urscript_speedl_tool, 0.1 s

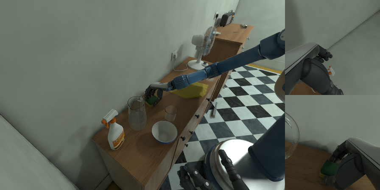R 49 728 764, -37 92 -13, -67 -16 73, 53, tips 23 27 177, 30 101 178, 6 102 178, -18 97 173, -39 99 155. L 198 462 192, -37 -17 91, 89 23 40, 136, tips 21 15 175, 30 -148 177, 6 -149 178, -18 -150 173, -40 -147 146. Camera 761, -1 66 75, 100 2 0

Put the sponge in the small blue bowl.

speedl(in_tool([-0.083, 0.007, -0.037, 0.00, 0.00, 0.00]), a=5) # right
rq_move(162) # right
set_thumb([0.000, 0.000, 0.000]) # right
set_index([0.000, 0.000, 0.000]) # right
set_middle([0.000, 0.000, 0.000]) # right
set_ring([0.000, 0.000, 0.000]) # right
set_little([0.000, 0.000, 0.000]) # right
speedl(in_tool([0.004, 0.004, 0.000, 0.00, 0.00, 0.00]), a=5) # left
rq_move(0) # left
set_thumb([0.000, 0.000, 0.000]) # left
set_index([0.000, 0.000, 0.000]) # left
set_middle([0.000, 0.000, 0.000]) # left
set_ring([0.000, 0.000, 0.000]) # left
set_little([0.000, 0.000, 0.000]) # left
